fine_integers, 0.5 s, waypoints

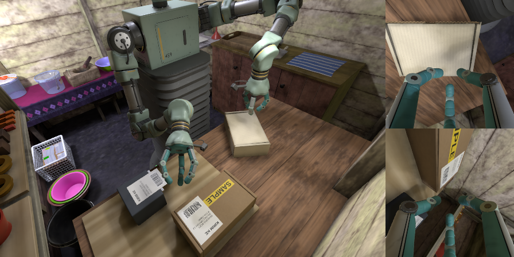R 539 -316 961, 72 -59 -37, 29 -24 93, 41, tips 0 -28 147, 24 14 147, -24 14 147. L 461 125 951, 1 0 -100, -100 9 -1, 31, tips 0 24 146, 20 -11 146, -21 -12 146. Base. Camera 809 -439 1435, -60 42 -68, 62 78 -6
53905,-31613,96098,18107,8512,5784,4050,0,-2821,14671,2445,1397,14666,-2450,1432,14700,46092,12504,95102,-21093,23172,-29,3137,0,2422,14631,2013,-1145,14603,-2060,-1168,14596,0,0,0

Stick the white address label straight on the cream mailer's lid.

51581,-30816,95074,18756,6239,4230,3786,0,-2691,14670,2403,1352,14668,-2330,1331,14699,46510,16331,95384,-21501,23645,-201,3155,0,2375,14704,2114,-1155,14635,-2092,-1169,14631,-1,2,0
